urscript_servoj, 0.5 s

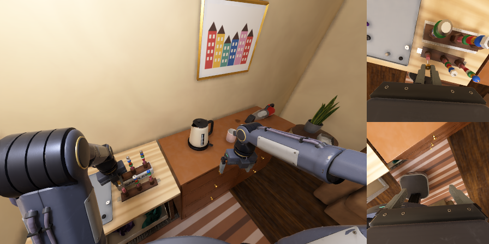R joints 7 4 11 112 -23 67 14, 364 -254 1063, 0 0 -100, 0 -100 0, 110. L joints -36 30 -61 114 11 44 9, 390 304 952, 0 -1 -100, 59 -81 1, 12. Torso joints 533. Base. Camera 59 -5 1568, 80 -4 -60, -5 -100 0
servoj([0.1258, 0.0641, 0.1992, 1.9573, -0.3997, 1.1732, 0.2411]) # right
rq_move(0) # right
servoj([-0.6366, 0.5187, -1.0726, 1.9894, 0.1867, 0.7671, 0.1551]) # left
rq_move(226) # left
set_torso([0.533])
set_base([0.000, 0.000, 0.0000])

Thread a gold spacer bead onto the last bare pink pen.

servoj([-0.4549, 0.6306, -0.9184, 2.0193, 0.2875, 0.6048, 0.0714]) # left
rq_move(192) # left
set_base([0.000, 0.000, -0.0004])
